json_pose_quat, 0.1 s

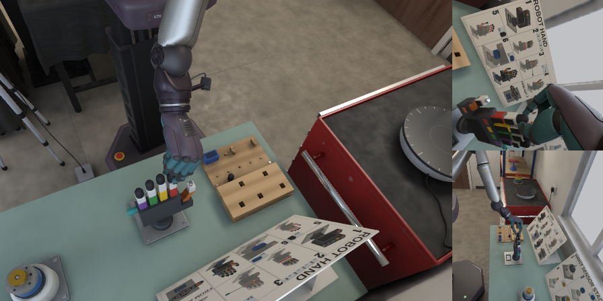R 530 -206 239, 9 -52 -85, 99 14 3, 5, tips 16 32 124, 16 59 126, 7 45 63, -10 43 56, -22 42 51. Base. Camera 816 -347 839, -39 38 -84, 57 81 11
{"arm": {"position": [0.530, -0.206, 0.239], "rotation": [0.217, 0.634, 0.722, -0.173], "gripper": 0.005, "thumb": [0.016, 0.032, 0.124], "index": [0.016, 0.059, 0.126], "middle": [0.007, 0.045, 0.063], "ring": [-0.010, 0.043, 0.056], "little": [-0.022, 0.042, 0.051]}, "base": [0.000, 0.000, 0.000]}

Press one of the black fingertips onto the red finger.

{"arm": {"position": [0.530, -0.206, 0.237], "gripper": 0.000, "thumb": [0.018, 0.048, 0.119], "index": [0.019, 0.043, 0.120], "middle": [0.007, 0.045, 0.062], "ring": [-0.010, 0.043, 0.055], "little": [-0.021, 0.041, 0.051]}}
